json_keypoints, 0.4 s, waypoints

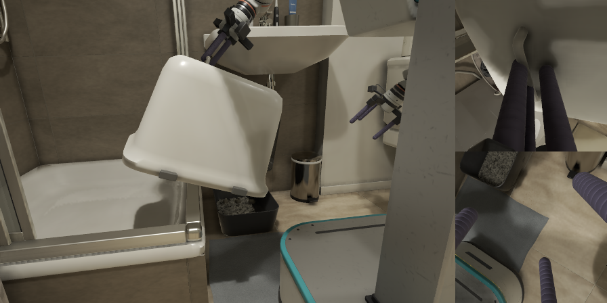R 503 -217 503, 45 46 -76, 87 -40 28, 116. L 356 402 762, -10 67 -73, 11 -72 -68, 17. Camera -435 452 712, 95 -12 -28, -13 -99 -4
{"right": {"points": [448.5, -271.6, 594.9, 443.6, -189.5, 484.2, 562.3, -244.0, 522.0]}, "left": {"points": [368.7, 321.5, 850.2, 358.1, 388.7, 749.6, 354.1, 415.9, 775.2]}}

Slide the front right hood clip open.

{"right": {"points": [448.5, -271.5, 595.2, 443.7, -189.4, 484.5, 562.3, -244.0, 522.3]}, "left": {"points": [356.6, 474.2, 857.2, 357.9, 548.8, 762.6, 358.2, 563.4, 776.2]}}
